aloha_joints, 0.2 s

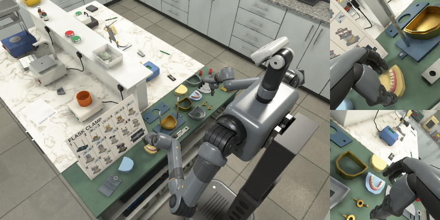R joints -4 62 -33 128 14 -58 57, 467 -251 1033, 1 0 -100, 100 3 1, 81, tips 17 -2 124, 28 95 125, 6 96 125, -17 96 121. L joints -10 48 -36 116 3 -49 46, 443 227 940, 1 1 -100, -99 13 0, 58, tips 17 -10 124, 27 -83 125, 6 -84 125, -16 -84 121. Torso joints 869. Base. Camera -144 700 2180, 46 -44 -78, -69 -72 0
[-0.178, 0.832, -0.629, 2.033, 0.060, -0.851, 0.806, 0.60, 0.017, -0.010, 0.124, 0.027, -0.083, 0.125, 0.006, -0.084, 0.125, -0.016, -0.084, 0.121, -0.072, 1.082, -0.574, 2.236, 0.246, -1.016, 0.988, 0.84, 0.017, -0.002, 0.124, 0.028, 0.095, 0.125, 0.006, 0.096, 0.125, -0.017, 0.096, 0.121, 0.869, 0.000, 0.000, 0.000]

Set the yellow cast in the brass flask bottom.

[-0.180, 0.827, -0.631, 2.024, 0.053, -0.842, 0.806, 0.61, 0.017, -0.009, 0.124, 0.027, -0.084, 0.125, 0.006, -0.084, 0.125, -0.016, -0.084, 0.121, -0.072, 1.081, -0.574, 2.236, 0.246, -1.017, 0.988, 0.84, 0.017, -0.002, 0.124, 0.028, 0.095, 0.125, 0.006, 0.095, 0.125, -0.017, 0.095, 0.121, 0.869, 0.000, 0.000, 0.000]
